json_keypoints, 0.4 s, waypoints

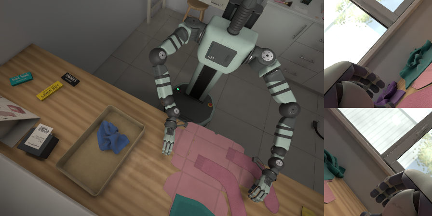R 704 -17 838, 68 20 -71, 68 19 71, 26, tips 13 20 104, 17 58 105, 3 59 105, -11 60 103. L 688 439 811, 69 -18 -70, -68 18 -71, 27, tips 13 -22 104, 18 -60 105, 3 -63 105, -10 -62 102. Base. Camera 915 -48 1664, -44 -11 -89, -45 88 11
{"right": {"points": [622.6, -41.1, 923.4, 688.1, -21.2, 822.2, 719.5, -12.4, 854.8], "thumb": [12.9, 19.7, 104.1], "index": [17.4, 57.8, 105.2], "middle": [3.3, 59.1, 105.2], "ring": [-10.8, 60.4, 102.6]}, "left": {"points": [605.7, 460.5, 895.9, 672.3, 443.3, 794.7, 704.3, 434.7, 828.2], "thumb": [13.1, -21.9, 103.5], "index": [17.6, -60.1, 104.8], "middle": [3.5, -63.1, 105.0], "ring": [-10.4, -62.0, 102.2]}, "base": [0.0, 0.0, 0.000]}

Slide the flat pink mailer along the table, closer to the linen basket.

{"right": {"points": [618.2, -43.2, 895.4, 683.0, -23.0, 793.6, 715.3, -13.7, 827.1], "thumb": [12.6, 18.5, 104.6], "index": [17.4, 59.2, 105.6], "middle": [3.3, 58.8, 105.1], "ring": [-10.8, 60.2, 102.6]}, "left": {"points": [601.8, 463.3, 879.1, 677.5, 443.6, 787.6, 691.1, 440.0, 801.8], "thumb": [13.9, -33.7, 100.0], "index": [17.6, -51.7, 103.2], "middle": [3.5, -56.3, 104.0], "ring": [-10.4, -59.6, 102.2]}, "base": [0.1, -0.1, 0.000]}
